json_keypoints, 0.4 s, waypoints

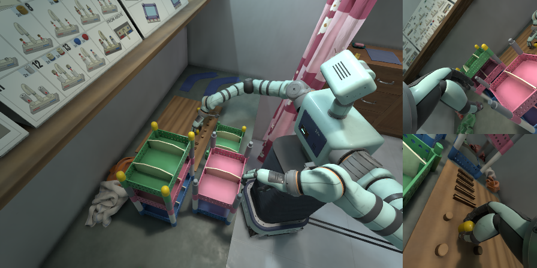R 593 -291 26, 0 0 -100, 82 57 0, 20, tips 13 23 105, 20 55 106, 5 56 106. L 487 258 389, 27 -11 -96, -85 45 -29, 38, tips 12 -14 104, 20 -65 105, 6 -65 105. Base. Camera 693 498 935, -10 -64 -76, -99 12 3
{"right": {"points": [592.6, -291.7, 145.9, 576.3, -302.9, 25.9, 609.4, -280.1, 26.0], "thumb": [12.9, 22.8, 105.2], "index": [20.4, 55.2, 105.7], "middle": [5.0, 56.1, 106.0]}, "left": {"points": [454.6, 271.3, 503.4, 461.9, 271.0, 380.1, 511.3, 244.7, 396.9], "thumb": [12.5, -14.0, 104.3], "index": [19.9, -65.0, 105.2], "middle": [5.8, -65.0, 104.9]}, "base": [0.0, 0.0, 0.000]}

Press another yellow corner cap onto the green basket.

{"right": {"points": [592.1, -290.1, 156.8, 582.5, -296.7, 36.8, 602.2, -283.2, 36.8], "thumb": [13.8, 37.7, 100.5], "index": [19.1, 48.6, 103.6], "middle": [5.0, 50.1, 102.9]}, "left": {"points": [454.9, 271.1, 503.3, 462.0, 270.8, 380.0, 511.6, 244.5, 396.9], "thumb": [12.6, -14.1, 104.3], "index": [19.6, -65.4, 105.1], "middle": [5.8, -65.1, 104.8]}, "base": [-0.1, -0.1, 0.000]}
